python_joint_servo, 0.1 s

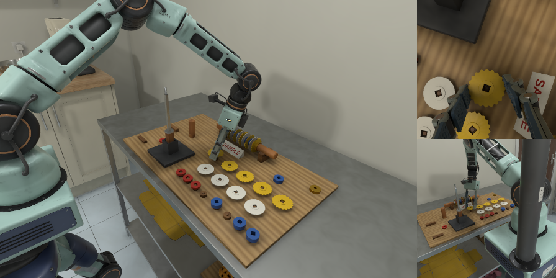R joints -11 53 -31 82 39 70 24, 558 -11 53, -17 26 -95, 83 56 0, 55. Torso joints 394. Base. Camera 92 -548 510, 54 68 -50, 79 -62 1
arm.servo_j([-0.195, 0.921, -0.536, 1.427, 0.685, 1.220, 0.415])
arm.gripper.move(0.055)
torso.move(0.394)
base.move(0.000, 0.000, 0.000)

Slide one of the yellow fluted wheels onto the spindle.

arm.servo_j([-0.240, 0.849, -0.573, 1.465, 0.670, 1.260, 0.435])
arm.gripper.move(0.047)
